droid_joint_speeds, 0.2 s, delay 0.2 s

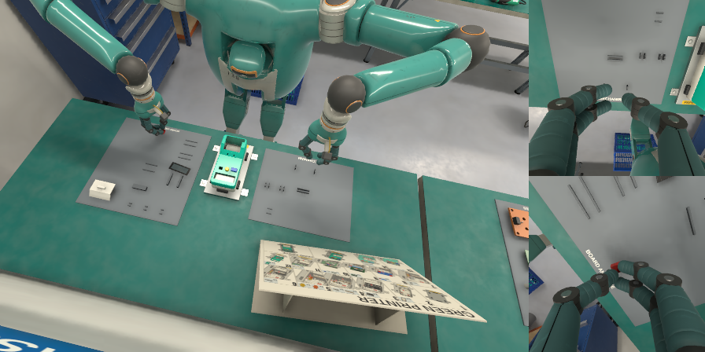R joints 105 83 -101 133 -93 66 -82, 352 -247 51, -2 1 -100, 89 -45 -2, 0, tips 0 -7 144, 12 10 146, -12 4 145. L joints 105 86 -79 122 -77 84 -31, 411 262 168, 0 0 -100, 0 -100 0, 12, tips 0 15 146, 12 -14 147, -12 -14 147. Torso joints 441. Base. Camera 815 156 761, -46 -3 -89, -21 98 8

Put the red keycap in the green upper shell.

[0.12, -0.46, 0.18, -0.20, 0.19, 0.15, 1.07, 1.00, 0.000, 0.000, 0.000, 0.000, 0.000, 0.000, 0.000, 0.000, 0.000, 0.00, 0.00, 0.00, 0.01, 0.00, 0.00, 0.01, 0.90, 0.000, 0.000, 0.000, 0.000, 0.000, 0.000, 0.000, 0.000, 0.000, 0.000, 0.000, 0.000, 0.00]
